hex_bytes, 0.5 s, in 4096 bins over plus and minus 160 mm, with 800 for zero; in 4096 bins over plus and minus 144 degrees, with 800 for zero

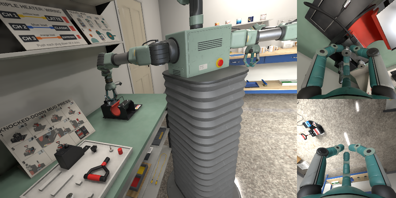R 751 277 1083, 0 100 0, -35 0 94, 14, tips 0 -15 147, 13 8 146, -13 7 146. L -370 410 1126, 0 100 0, 84 0 -55, 19, tips 0 18 146, 15 -8 145, -14 -8 145. Base. Camera 1372, -6 38 92, 99 15 0

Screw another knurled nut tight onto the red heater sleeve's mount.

8048007FE800800800E628008008008008008008008008008027FD7FC7FD8055F2CF88008C984E8D576E8637007A686E800800800
